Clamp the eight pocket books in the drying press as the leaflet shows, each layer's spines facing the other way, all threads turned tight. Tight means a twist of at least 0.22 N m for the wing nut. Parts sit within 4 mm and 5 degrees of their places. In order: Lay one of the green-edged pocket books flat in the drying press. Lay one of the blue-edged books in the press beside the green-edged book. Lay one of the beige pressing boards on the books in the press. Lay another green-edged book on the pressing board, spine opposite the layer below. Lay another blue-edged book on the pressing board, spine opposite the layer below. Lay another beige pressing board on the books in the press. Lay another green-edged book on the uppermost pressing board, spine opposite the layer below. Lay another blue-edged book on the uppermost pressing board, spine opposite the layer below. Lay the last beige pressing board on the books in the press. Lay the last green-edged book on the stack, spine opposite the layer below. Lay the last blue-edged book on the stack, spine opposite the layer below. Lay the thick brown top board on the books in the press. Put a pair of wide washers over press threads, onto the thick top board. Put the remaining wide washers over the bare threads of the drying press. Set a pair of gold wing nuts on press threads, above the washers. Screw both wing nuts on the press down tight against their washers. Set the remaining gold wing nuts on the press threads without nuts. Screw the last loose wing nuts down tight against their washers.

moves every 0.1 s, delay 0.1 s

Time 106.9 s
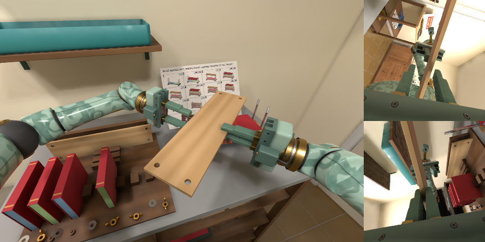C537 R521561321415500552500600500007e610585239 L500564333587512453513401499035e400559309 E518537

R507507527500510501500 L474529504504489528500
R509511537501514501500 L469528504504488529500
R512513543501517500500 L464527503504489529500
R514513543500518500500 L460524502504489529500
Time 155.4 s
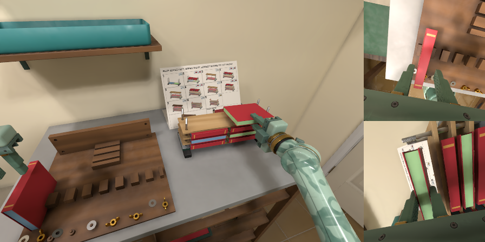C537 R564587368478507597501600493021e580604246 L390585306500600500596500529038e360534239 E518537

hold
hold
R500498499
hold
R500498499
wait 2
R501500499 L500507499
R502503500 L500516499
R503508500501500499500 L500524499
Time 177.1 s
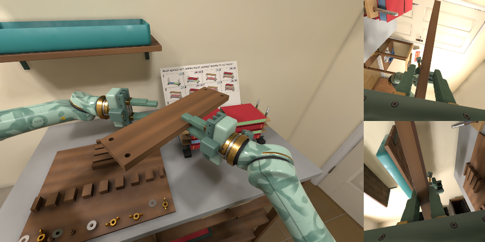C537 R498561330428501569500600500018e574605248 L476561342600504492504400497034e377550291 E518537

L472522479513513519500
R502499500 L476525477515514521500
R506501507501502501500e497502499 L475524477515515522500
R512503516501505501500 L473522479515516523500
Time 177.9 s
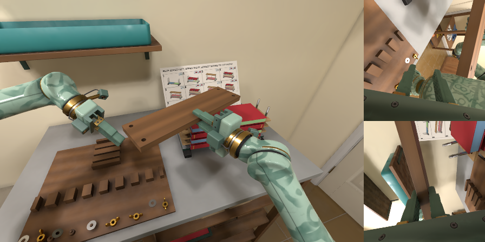C537 R508565343439501579500600500018e572605248 L452579327570566473547429447034e371544283 E518537

R536513535501514501500e492501501 L466504494515515523500
R538513534500514500500e492500503 L466500497515515523500
R539512533500514500500 L467495500516516523500
R539511531501514500500 L468490503516516523500
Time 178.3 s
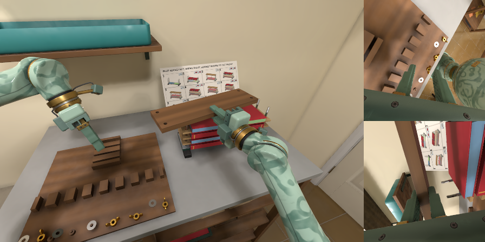C537 R524572359456501590500600499018e568606249 L437581325538590480552461424034e370541281 E518537

R540511528501514500500 L471483504515515522500
R538511525501513500500 L476480505514513520500
R529508518501509501500 L484482504511510516500
R519504510501506500500 L490487502507507511500
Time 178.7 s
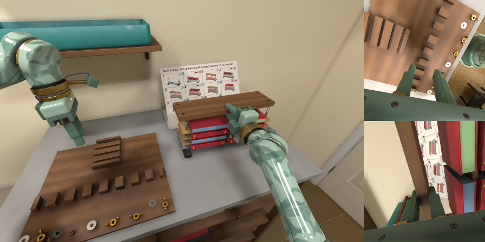C537 R540577371475500597500600500018e565605251 L425574327507600496542493410034e370539281 E518537

R509500504 L496493500
hold
L499499500500500501500
hold
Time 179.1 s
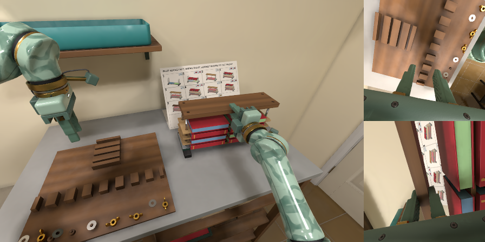C537 R543578373478500598500600500018e565604252 L424572327500600500539500408034e371538282 E518537

L500500499
hold
hold
R500497499
R500496499 L500499498
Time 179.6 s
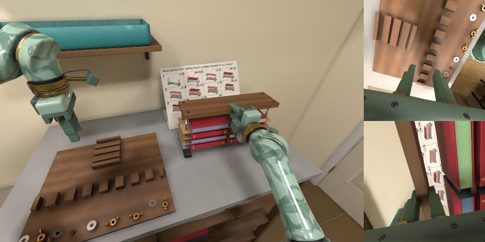C537 R543578373478500598500600500018e565604252 L424572327500600500539500408034e371538282 E518537

hold
hold
hold
R499500500
R498501501
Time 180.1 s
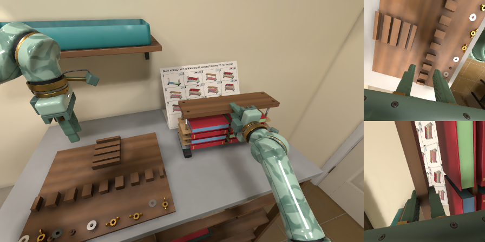C537 R543578373478500598500600500018e565604252 L424572327500600500539500408034e371538282 E518537

R497502502501501500500
R497503502
R498502501
hold
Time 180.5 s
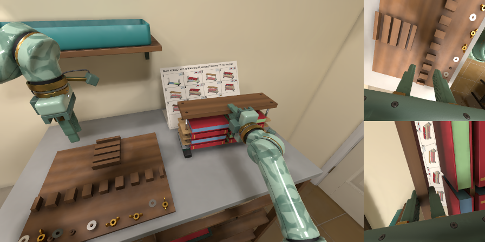C537 R542580374479500598500600500018e564604253 L424572327500600500539500408034e371538282 E518537

R500498499
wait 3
R500499500501500499500
R500501500
R500502499
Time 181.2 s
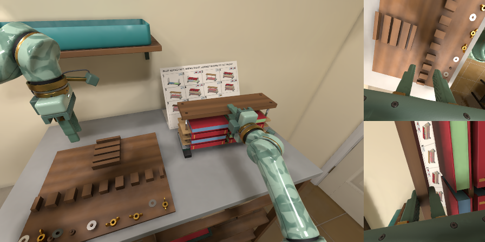C537 R542580374479500598501600500018e564604253 L424572327500600500539500408034e371538282 E518537

R500504499
R500504499
R500504499
R500503499
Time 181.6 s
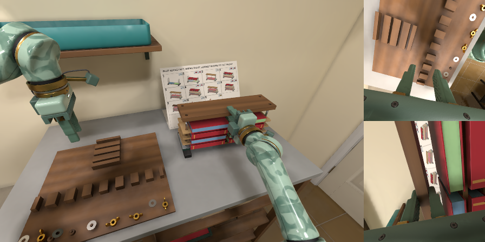C537 R542583374479500598501600500018e564604252 L424572327500600500539500408034e371538282 E518537

R500502499
hold
hold
hold
R500498499501500500510
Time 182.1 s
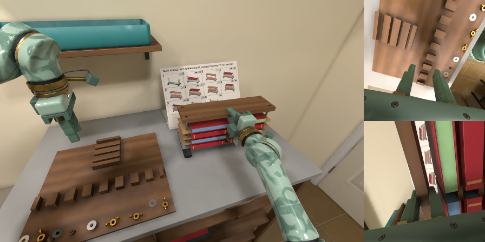C537 R542584374479501598501600500018e564604252 L424572327500600500539500408034e371538282 E518537

R500498499501500500506
hold
hold
R500498497
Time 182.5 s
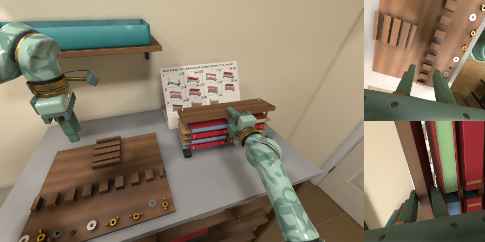C537 R542584374479500598502600500024e564604252 L424572327500600500539500408034e371538282 E518537

R501498493
R503498487
R505498479e499511484
R506498475e499513480
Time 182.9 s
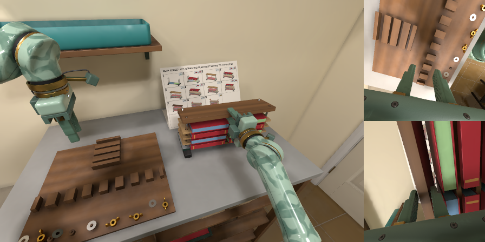C538 R543584372479500598502600500024e565606249 L424572327500600500539500408034e371538282 E518537

R505499474e502512479
R505501478e504510482
R503501485e503506488 L500500500
R501501492e502503493
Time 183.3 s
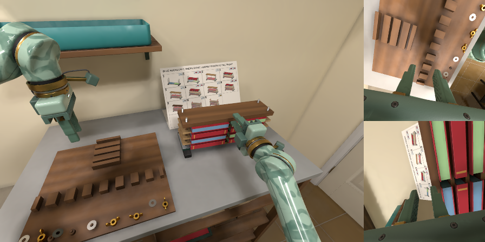C537 R545583361479500598501600501024e565611240 L424572327500600500539500408034e371538282 E518537

Re501501497
hold
hold
hold
hold
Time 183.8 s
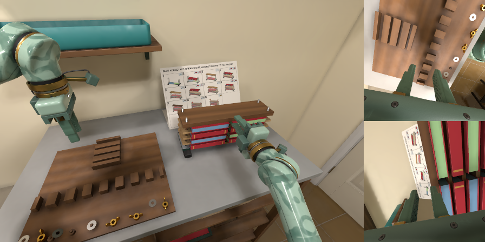C537 R545583360479500598501600501024e565612240 L424572327500600500539500408034e371538282 E518537

R501501500
hold
hold
hold
R500497496500500500508 L505500499500501500497
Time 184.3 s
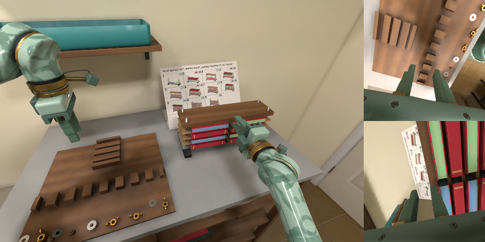C537 R545584360479500598501600501024e566612240 L424572327500600500539500408034e371538282 E518537

R500495492499500500500 L512501498500501500497
R497497489492497499500 L523502497500501500500
R491502485482493497500e506498503 L532503496500502500500e512495518
R482510478469489495500e537480519 L536504494500502500500
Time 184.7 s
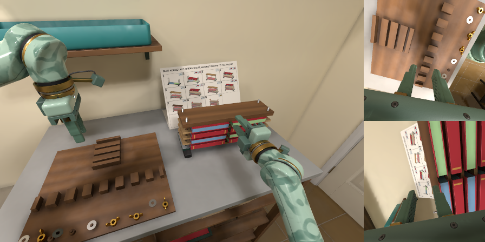C537 R545583357477505597502600496032e567612239 L429572327500600500538500407031e373538286 E518537

R475517470459488493500e556462534 L536504492500502500500
R477517456452490490500e558444544 L537504490500502500500
R480512442449493488500e547431548 L536505488500502499500
R486500431450497485500e534423547 L536505486500503499500
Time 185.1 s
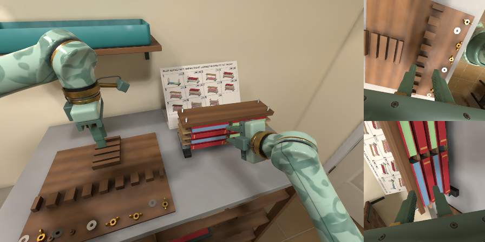C537 R535588344467555576514583446032e584598251 L444574324499600500535500406031e380536295 E518537

R491489428455499483500e522417542 L535504484
R495480429461500482500 L534504482501502500500
R498475434466501482500 L531504482500502500500
R500477450474501485500 L523503485500502499500
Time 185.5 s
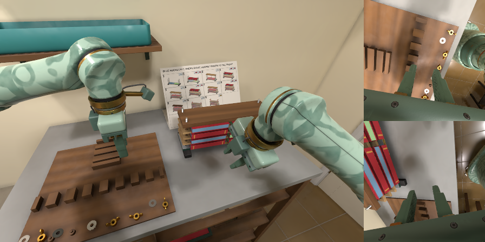C537 R530584312487597521528524407032e596555270 L461577316499600500531501405031e393536306 E518537

R501483468483501489500 L515502490
R500490483491500494500 L507501495500501499500
hold
hold
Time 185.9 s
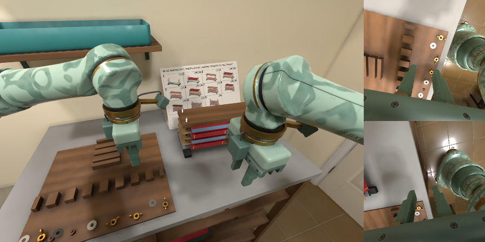C537 R531578300500600501529501404032e595542273 L467578313500600500529500404031e396537308 E518537

hold
hold
L500500499
B500500503
B499501512
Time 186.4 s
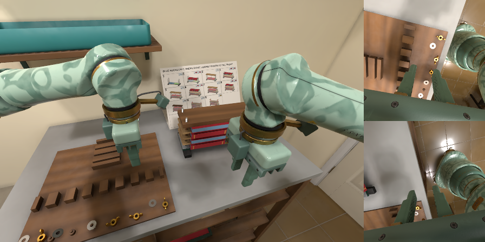C537 R530578300500600501529501404032e594541273 L467578313500600500529500404031e396537308 E518537

B499502526
B499502540
B498502553
B498503562
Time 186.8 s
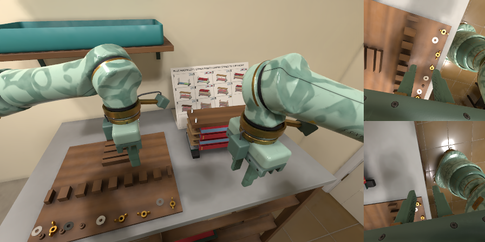C537 R530578300500600501529501404032e594542273 L467578313500600500529500404031e396537308 E518537

B498503569
B498504572
B498504573
B498503570
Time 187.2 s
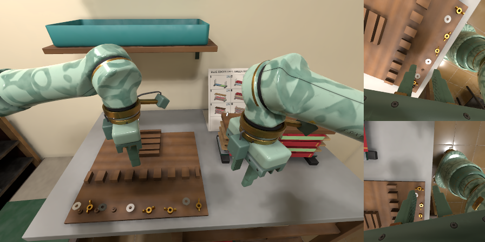C537 R530578300500600501529501404032e594542273 L467578313500600500529500404031e396537308 E518537

B498503565
B498503556
B498502545
B499502531
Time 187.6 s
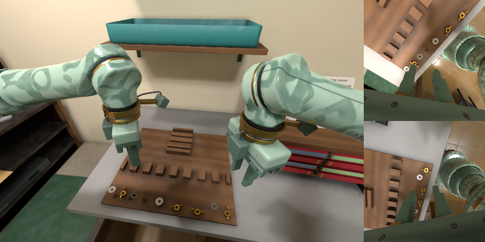C537 R530578300500600501529500404032e594541273 L467578313500600500529500404031e396537308 E518537

B500501516
hold
hold
hold
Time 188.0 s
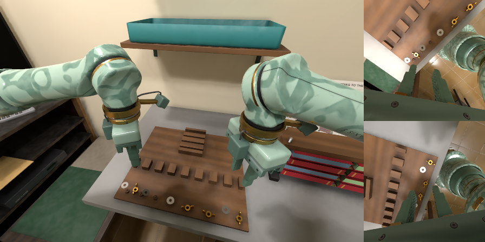C537 R530578300500600501529501404032e594541273 L467578313500600500529500404031e396537308 E518537

hold
hold
hold
E497501
E480505
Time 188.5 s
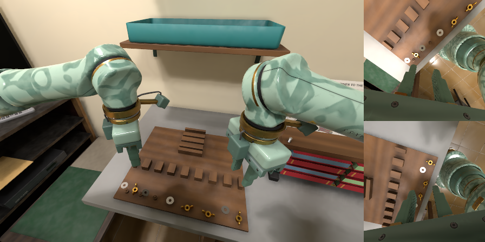C537 R530578300500600501529501404032e594541273 L467578313500600500529500404031e396537308 E518537

E454513
E434518
E433519
E453513
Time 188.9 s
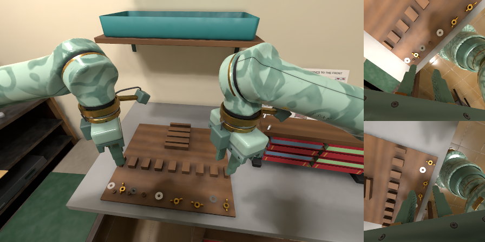C540 R516577306500600501547501412032e584540291 L451577306500600500547500412031e382536289 E507540

hold
hold
hold
hold
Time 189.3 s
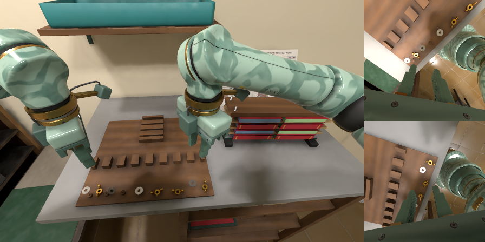C542 R506576308500600501557501418032e575539301 L442576300500600500557500418031e376535275 E500542

hold
hold
R500509499 L500509499
R500522499 L500522499
R500542500 L500542500
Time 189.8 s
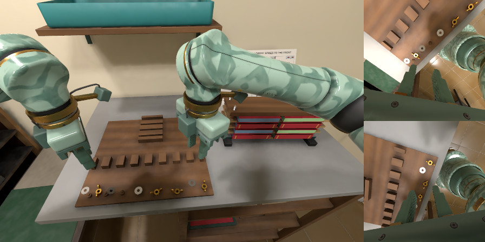C542 R506580308500600500557500418032e575543301 L442580300500600500557500418031e375537274 E500542

R500558500e501553493 L500557500
R500565499e501560488 L500564500
R500563499e500556484 L500562499
R500549499e500543485 L500548499
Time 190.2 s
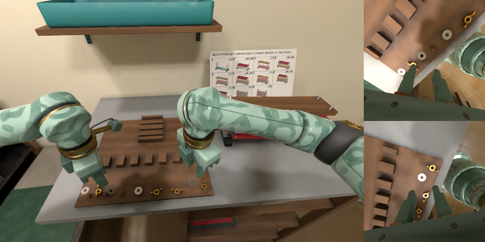C542 R506603308500600500557500418032e576560299 L442603301500600500557500418031e375547273 E500542

R500531499 L500530499
R500514499 L500514499
R500504499500500500500
hold
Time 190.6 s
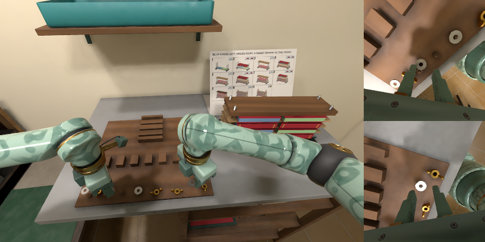C542 R506615307500600500557500418032e575573294 L442614300500600500557500418031e375554272 E500542

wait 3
L500499501
hold
L501499501
hold
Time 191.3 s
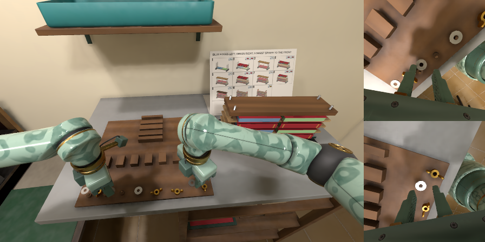C542 R506615307500600500557500418032e575573294 L442614301500600500557500418031e375554272 E500542

hold
R500503500 L499503500
R499507501 L499507500
R498513502500500501500 L498512501499500500500
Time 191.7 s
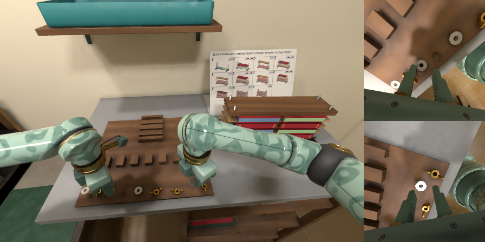C542 R506615308500600500557500418032e575573294 L442615301500600500557500418031e375554272 E500542

R498517503 L497515502
R498515503 L497513502
R499509502 L498509500
R499504501 L499504500
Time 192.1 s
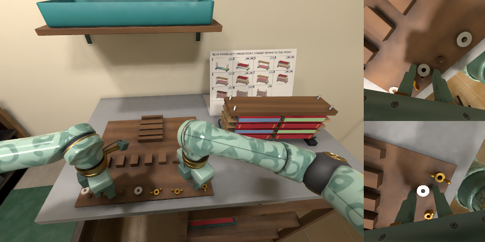C542 R505622309500600500557500418032e574578291 L441620302500600499557499418031e375556272 E500542

hold
hold
R500500499
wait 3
R500501499
hold
hold
R500501499500500500468 L500500499500500500469
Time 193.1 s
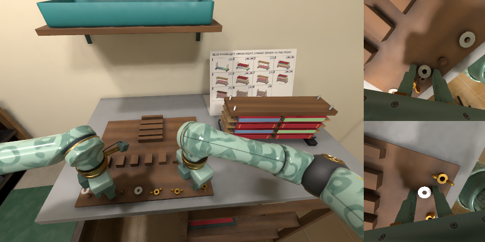C542 R505623309500600500557500418031e574579291 L441621302500600499557499418031e375557272 E500542

hold
R500501500
hold
R500498500 L500498500
R500493500 L500494500
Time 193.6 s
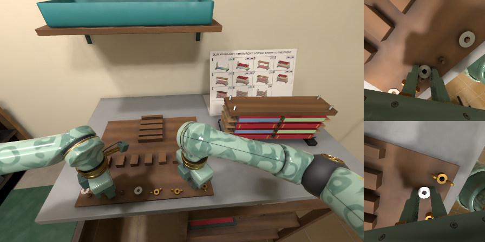C542 R505623309500600500557500418021e574579291 L441621302500600499557499418023e375557272 E500542

R503484501500501500500 L501487501
R507474504500503500500e506483507 L502480502
R516467512500505500500 L508475506500500499500
R527466521500509500500 L516473513501501497500
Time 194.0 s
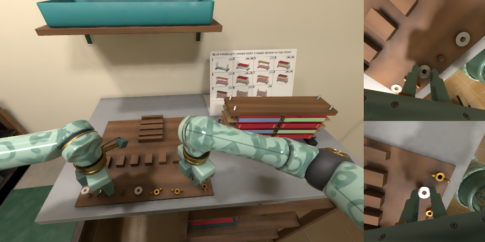C542 R506617310499600500556501417021e575575293 L441616302500600499557499418023e375555272 E500542

R537466528499512500500 L524473520503501495500
R542468532499512499500 L530473524504501494500
R545470533500512499500 L533473525504502493500
R546471533500512500500e525480494 L534473525504502493500
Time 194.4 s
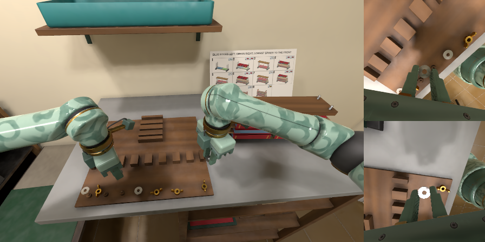C542 R521602321499600500542500409021e586562295 L450605310507600503556498417023e380551279 E500542

R548472532500511500500e522482493 L535472525504502493500
R550473530500510499500e520481493 L535472524504501494500
R551473529501510499500e518481493 L536472523504501494500
R551475528501510499500 L536473522505502493500
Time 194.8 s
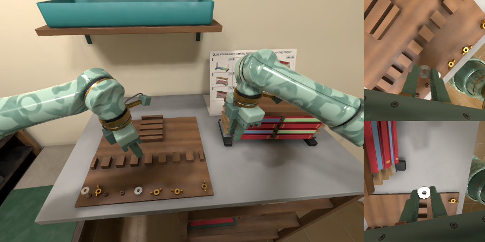C542 R541590335499600500527500404021e596553292 L465593321516598508554498416023e390548288 E500542

R552475527500510499500 L537472521505502493500
R552476526500510499500 L537472520504501494500
R552477526501509499500 L537472519504501494500
R551478525501509499500 L536473518505501494500
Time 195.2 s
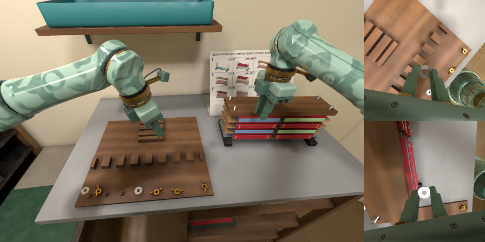C542 R564579347499600499512499401021e602545289 L481581330525596512552498414023e402544295 E500542

R542481520501507499500 L529477514504501495500
R529487514501505499500 L520484509503501496500
R516493508 L511491505
L504496502
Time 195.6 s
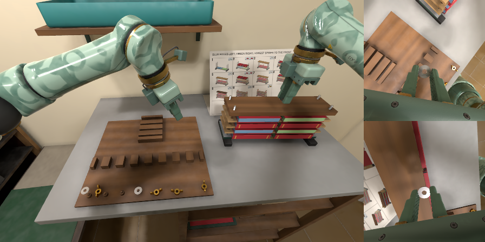C542 R583571356499600500501500400021e601540290 L494571337533593517550498413023e412540300 E500542

hold
R499500500
hold
hold
